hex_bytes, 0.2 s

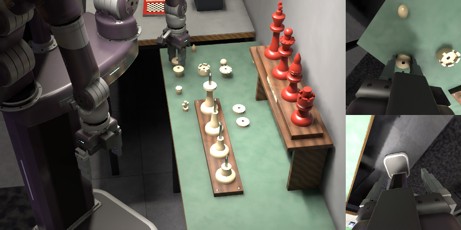R -198 960 912, 0 100 0, -64 0 -77, 94. L -9 1142 1593, 1 100 1, 67 0 -74, 41. Base. Camera 1163, -1 66 75, 100 2 0

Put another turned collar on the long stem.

8008008008008008000007BD86264C8027FD838A12800800800
